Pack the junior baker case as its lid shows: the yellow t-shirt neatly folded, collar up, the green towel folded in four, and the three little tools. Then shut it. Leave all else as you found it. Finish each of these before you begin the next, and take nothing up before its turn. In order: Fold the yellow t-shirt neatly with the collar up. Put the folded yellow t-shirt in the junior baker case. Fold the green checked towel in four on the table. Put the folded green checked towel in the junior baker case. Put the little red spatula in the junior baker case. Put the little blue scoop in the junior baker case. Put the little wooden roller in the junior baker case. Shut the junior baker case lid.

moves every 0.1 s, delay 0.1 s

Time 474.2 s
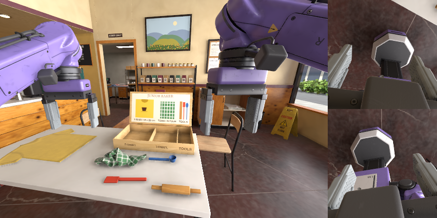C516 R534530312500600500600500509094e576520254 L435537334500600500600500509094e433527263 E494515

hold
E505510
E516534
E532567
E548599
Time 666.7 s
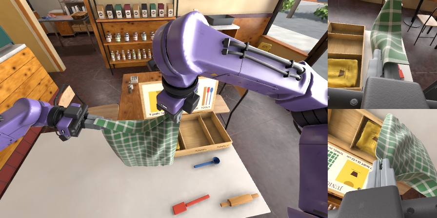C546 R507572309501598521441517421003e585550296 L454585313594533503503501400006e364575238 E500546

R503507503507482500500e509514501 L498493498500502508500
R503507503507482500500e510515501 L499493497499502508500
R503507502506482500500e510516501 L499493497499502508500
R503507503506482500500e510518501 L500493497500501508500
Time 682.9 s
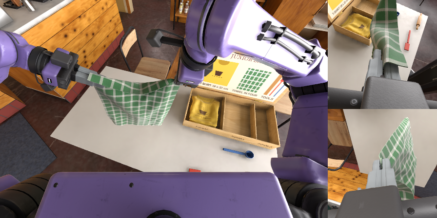C561 R510573315486593535486533407003e593558300 L453574315585553500499500400006e364567246 E500560

hold
hold
hold
hold
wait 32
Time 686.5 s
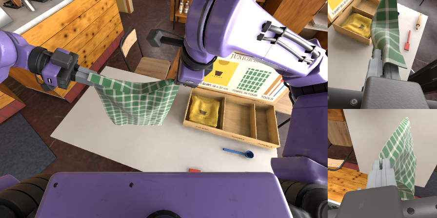C561 R510573315486593535486533407003e593558300 L453574315585553500499500400006e364567246 E500560

hold
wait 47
R500503497500501500500 L499505497
R501506493500502500500 L498512494
R501511490500504499500 L498520491
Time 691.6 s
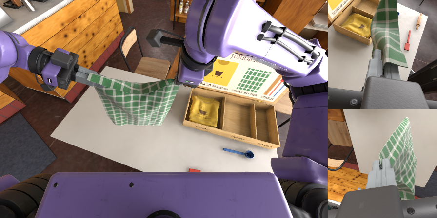C561 R510573315486593535485533407003e593558300 L453575315585553500499500400006e364567245 E500560

R500515488500505499500 L497526489
R500519489500505499500 L497530490
R500521492500505499500 L498532493
R500524497499505499500 L499533498
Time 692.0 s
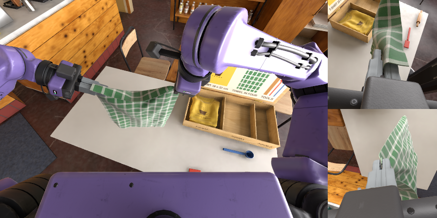C561 R510579311490593536480534408003e594558300 L452584311585552500499500400006e364571240 E500560

R500525502499505499500 L500533502
R501527508499504499500e498518503 L500533508
R501528513500504499500e500523503 L500533513
R500530517500504500500e499529503 L499532518
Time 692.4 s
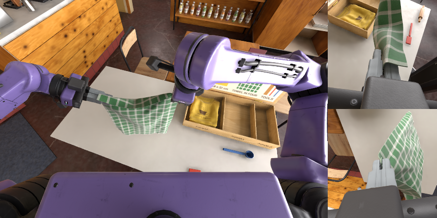C561 R510588312493593536475533409003e593563301 L452596312585552499499500400006e364571241 E500560

R500530521500504500500 L500531521
R500529522500503500500 L500530522
R501528522500503500500 L500529522
R500527521500503500500 L500528521500499501500
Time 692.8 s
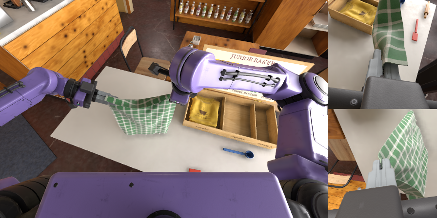C561 R510599319495593536471533410003e593573301 L452608320585552499499500400006e364569248 E500560

R500526520e498526498 L500527521
R500526521500502500500e496527498 L500527521
R501526522500502500500e496526497 L499526522500500501500
R501525523500503500500e496524497 L500526523
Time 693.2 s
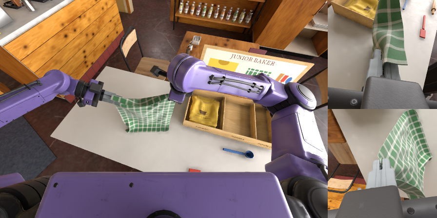C561 R510608327496594535468532411003e592583300 L452617327585553499499500400006e366568257 E500560

R500524524 L500525524500500501500
R500524524500502500500 L500525524
R500524524500502500500 L500525525
R500524525500502500500 L500525525500499501500
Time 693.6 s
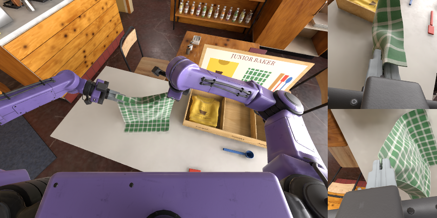C561 R510617336497594535466532412003e590590299 L452626336584554499499500400006e370569267 E500560

R500524526500502500500e493519496 L500524526
R500523527500502500500e492518497 L500523527
R500523527500502500500e491517497 L500523528501500501500
R500522528501502500500 L500523529
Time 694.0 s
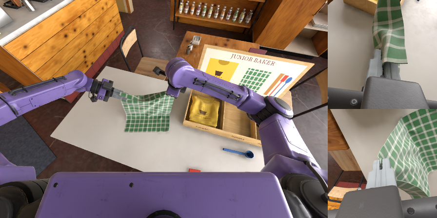C561 R510626345499594534464531412003e587596298 L452635346584554499499499400006e376571277 E500560

R500522529501502501500 L500522529
R500521530501502501500 L500521530500499501500
R500521530500502500500e487508501 L500520530
R500519530500502500500e486507502 L500519530500499502500
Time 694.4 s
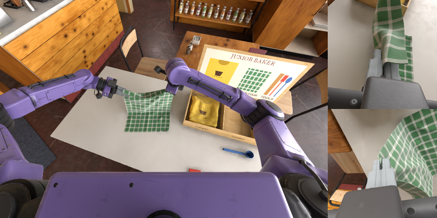C561 R510635356499594534461531413003e583599299 L452643356584555499499500400006e384576287 E500560

R500517528500502500500e486506502 L500517528
R500513524 L500513524
R500510518501501501500 L500509518
R500505511 L500506510
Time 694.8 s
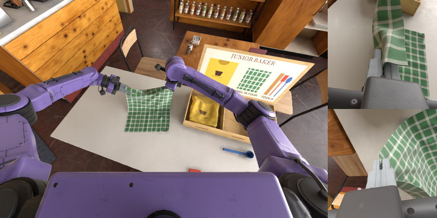C561 R510641365501594534460531414003e578600299 L452649366583556499499500400006e392580293 E500560

hold
hold
hold
hold
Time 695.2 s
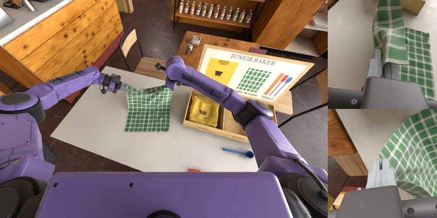C561 R510642367500594534459531414003e578600300 L452650368583556499499500400006e393581294 E500560

hold
hold
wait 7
R500504497 L499504499502501501500
R500509494 L497509497504502501500
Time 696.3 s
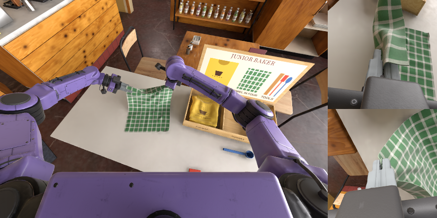C561 R510642367500594534459531414003e578600300 L452650368583556500499501400006e393581294 E500560

R500516490501500499500 L496516494507503502500
R499520488502500499500e505512492 L495520493510503503500
R499523485502499500500e506514490 L495522491512504503500
R499522483502499500500e507514490 L495522489512504504500e490508489
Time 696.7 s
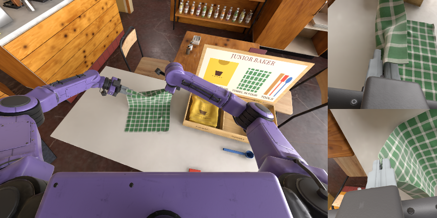C561 R510648363500593536460533415003e579604297 L450657365581558502495511401006e391583292 E500560

R499522481503499500500e508512490 L495520488513505505500
R499521480504499499500e508511490 L495517487514505505500
R499519479504498499500e509510490 L495514486516506505500
R498517479504498499500e509510490 L496514484516506506500
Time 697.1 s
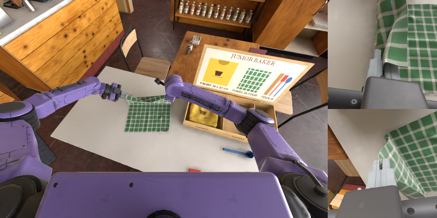C561 R509656356501592540461537416003e582608294 L448664361578562508487528405006e387585288 E500560

R498516478504498499500e508510490 L497513483516506506500
R499516478505499499500e508510489 L497512483516506506500
R499516477505499500500e508509489 L496511482516506506500
R499516477504499500500e507509489 L496510482516506506500
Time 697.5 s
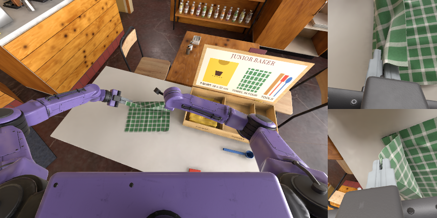C561 R509662348501589545463542417003e585611290 L447668355574565515478545414006e381585282 E500560

R499515476504498499500e506509489 L497511482515506506500
R498515477504498499500e505509490 L498511482515506506500
R498516477505498499500e504509490 L497511482515507507500
R499516478504498499500e504509490 L497511482514507507500
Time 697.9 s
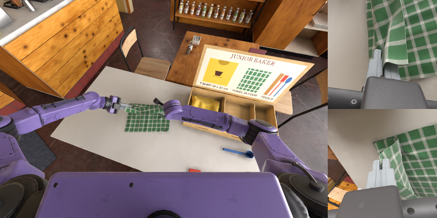C561 R508667340500587550465547419003e587615286 L446672348570567522467558426006e377585276 E500560

R499516477504498499500 L497511482514508508500
R499516477504498498500 L498511482513508508500
R499517477504498498500 L498511482513508509500
R498516477504498498500e501509490 L498510482513507509500
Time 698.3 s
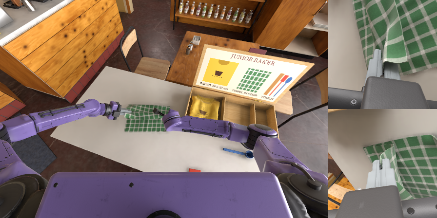C561 R508673332501584554468552420003e588617283 L445676342566570527455566440006e374585272 E500560

R498515478504498499500e501509489 L498510482513507508500
R499514480503498499500e501509490 L499509483512507508500
R500512483503498499500 L499508486510506506500
R500509487 L500505490508504505500
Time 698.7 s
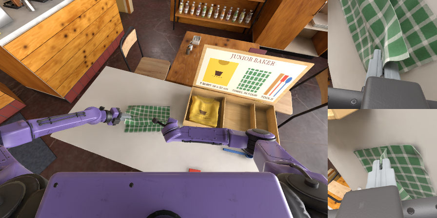C561 R507678325500582558471556422003e589620280 L445679336562572533444569455006e372584269 E500560

R500505493
R500502497
L500500499
hold
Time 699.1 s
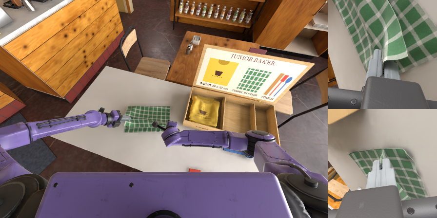C561 R507680323500581559472556422003e589621279 L445680334560572534441569458006e372584268 E500560

hold
hold
R500500500
hold
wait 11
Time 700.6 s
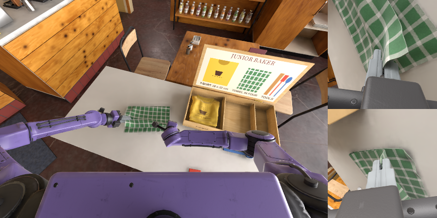C561 R507680323500581558472556422003e589621279 L445680334560572534441569458006e372584268 E500560

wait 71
R500502498 L499502499500501501500
R500505497 L499504497501501501500
R499508495 L499506495501501502500
R499510495 L499508494501501502500
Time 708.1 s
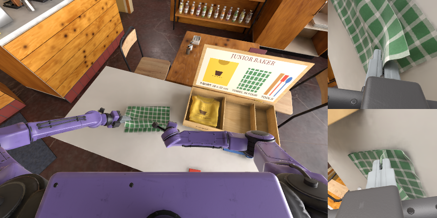C561 R507681322500581558472556422003e588621279 L444681333560572534440569459006e372584268 E500560

R499512495 L500510495501501502500
R500514496e498504496 L500512497501502502500
R500515497e497504495 L500512499501501502500
R500513499e498504496 L499511500501501502500
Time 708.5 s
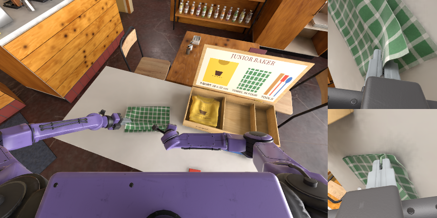C561 R507686320500581558472556422003e587622278 L444685332559573534438568461006e373586269 E500560

R501511500 L499509500501501502500
R500509500 L499507500
L499504500
hold
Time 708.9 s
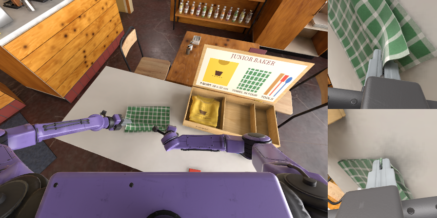C561 R507689320500581559472556422003e587623277 L444688332558574534436567462006e374587269 E500560

hold
L500500500
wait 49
R501499500501500500517 L501499500500500500514
R501498501 L501498501
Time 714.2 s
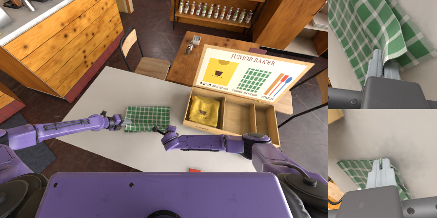C561 R507689320500581559472556422008e587623277 L444688332558574534436567462018e374587269 E500560

R500498501500500500500 L502497501
R500497501 L502497501
R500498501 L502498501
hold
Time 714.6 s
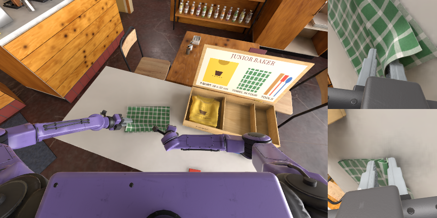C561 R507689321500581559472556422020e587623278 L445687333558574534436567462020e374586270 E500560

hold
hold
R500500497498500500500 L498501498498500503500
R500500494496501500500 L494502497497500505500
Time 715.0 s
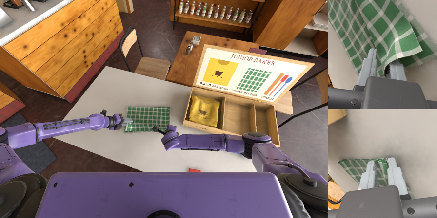C561 R507689321500581559472556422020e587623278 L445687333558574534436567462020e374586270 E500560

R501500491494501501500 L489502496495500508500
R502500488492502501500 L485502495493500510500
R502499487490503502500e503501496 L481500496491500513500
R501498486489504502500 L477499497490499514500
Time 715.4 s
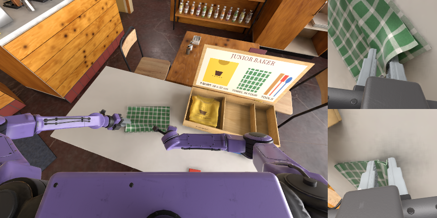C561 R507688317501586551469548418020e588622277 L440688331549583528429556458020e378575280 E500560

R502494486488506503500 L475496498489498514500
R502488486487508504500 L475493498489496514500
R501484488488510504500 L481490499489494512500
R500484491490512504500e500502498 L487487501490491510500
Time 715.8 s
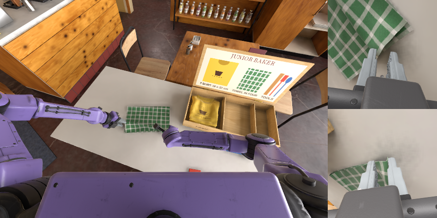C561 R508685312500593537460534415020e589622276 L432686330533592518423538448020e387561290 E500560

R500483494491513504500e498503497 L492485502491489507500
R499483494492514504500e497503498 L495483503492487505500
R499481495493514504500e497502500 L497482503492486505500
R499481496493514503500e497501501 L498480503492486505500
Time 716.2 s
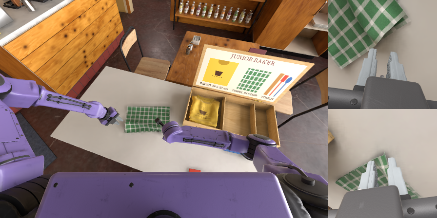C561 R507679309501596527444523420020e589623276 L429680331524596513430526434020e395552294 E500560

R499480497493513503500e497500502 L500479505492487504500
R500482498494512503500e497499502 L501478506493488503500
R500485498495510503500e498499502 L502481506494490503500
R499488499496508502500e498499502 L502485505495492503500
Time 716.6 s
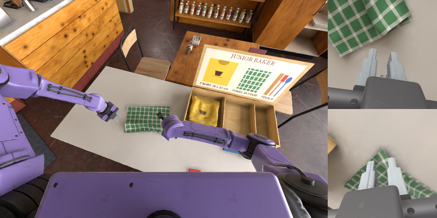C561 R507672309500598519432514428020e588623276 L429673333518598508440517422020e400545295 E500560

R499492500 L501491503
R500496500499502500500
hold
L500500500
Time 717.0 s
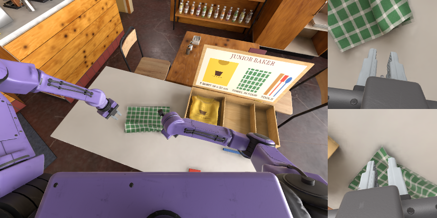C561 R507670308500598517429512431020e588623277 L430670334516599506443514419020e401543295 E500560

hold
R500500500 Le496502498
hold
Re500504501 Le497502497
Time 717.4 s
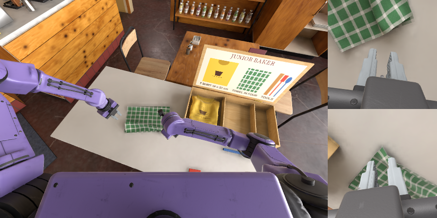C561 R507670308500598517429512431020e588623277 L430670334516599506443514419020e400543295 E500560

Re500506502 L500499500e498502496
R500499500e500509503 Le498503494
Re500510505 Le497503493
Re500513506 Le497505492
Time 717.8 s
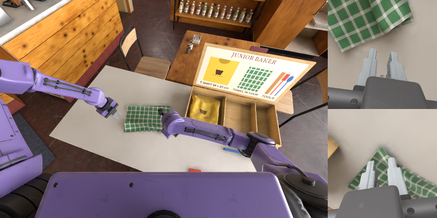C561 R507667308500598517429512431020e588622278 L430667334516599506443514419020e400541293 E500560

Re500514507 Le497506490
Re499516508 Le496507489
Re499516509 Le496508488
Re499515510 Le496509487
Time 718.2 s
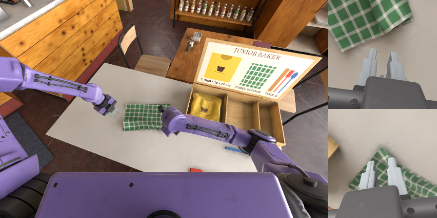C561 R507659308500598517429512431020e588620280 L430659334516599506443514419020e398536289 E500560

Re499514512 Le496510487
Re499513512 Le496510486
Re499512513 Le496511486
Re499511513 Le497512486
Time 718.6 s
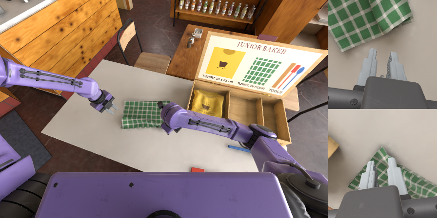C561 R507650308500598518429513431020e587616285 L430650334516599506443514419020e397530284 E500560

Re499510514 Le497512486
Re499509514 Le497513486
Re500507514 Le497514486
R500501500e500506512 Le497513488
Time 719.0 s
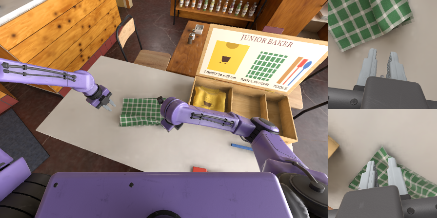C561 R507642308500598518429512431020e587611289 L430642334516599506443514419020e396526279 E500560

Re500504510 L500501500e498511490
Re500503508 Le499508493
hold
Re500501503 Le499504497
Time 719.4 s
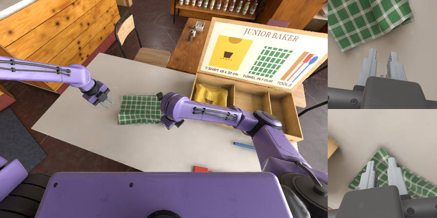C561 R507636308500598517429512431020e587606293 L430636334516599506443514419020e395524276 E500560

hold
hold
hold
hold
Le493506498
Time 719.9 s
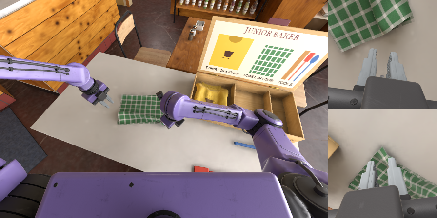C561 R507636308500598517429512431020e587606293 L430636334516599506443514419020e395523276 E500560

Le481516494
Le470526491
L500500500e465533490
Le465538490
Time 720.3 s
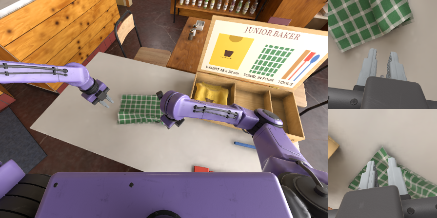C561 R507635309500598517429512431020e587606293 L430635334516599506443514419020e386531273 E500560

Le468541490
L500501500e472544491
Le476542490
Le480541491
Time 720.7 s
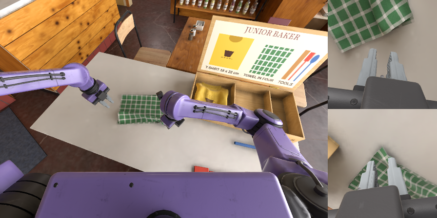C561 R507635308500598517429512431020e587606293 L430635334516599506443514419020e376546270 E500560

Le484538492
Le487535492
Le491531494
L500500500e494528496
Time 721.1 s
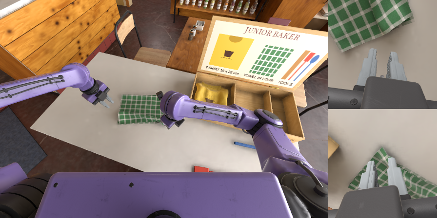C561 R507635308500598517429512431020e587606293 L430635334516599506443514419020e371559267 E500560

Le495526496
Le495524495
Le497522497
Re500500500 Le498521497
